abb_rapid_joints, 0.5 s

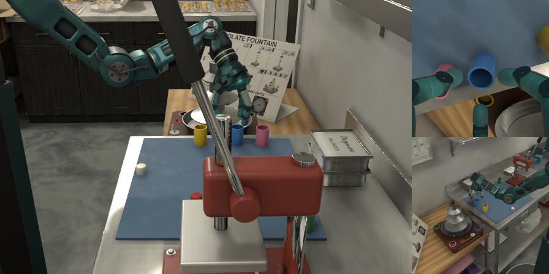R joints -43 37 77 -40 -92 -113, 521 313 968, 12 7 -99, -86 51 -7, 46, tips 0 -31 153, 27 16 152, -27 16 152. Torso joints 739. Base. Camera 903 -786 1458, -36 83 -43, 92 40 0
MoveAbsJ [-43.3,36.5,76.9,-39.9,-91.6,-112.8], vmax, fine, tool0;
g_MoveTo 46.0;
Set_thumb [0.0,-31.2,152.5];
Set_index [26.9,15.5,152.2];
Set_middle [-27.4,15.8,152.4];
Set_torso [739.0];
Set_base [0.0,0.0,0.0];

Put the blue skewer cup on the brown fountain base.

MoveAbsJ [-43.4,35.3,72.7,-40.0,-87.4,-109.3], vmax, fine, tool0;
g_MoveTo 46.1;
Set_thumb [0.0,-31.3,152.5];
Set_index [27.1,15.5,152.2];
Set_middle [-27.5,15.7,152.3];
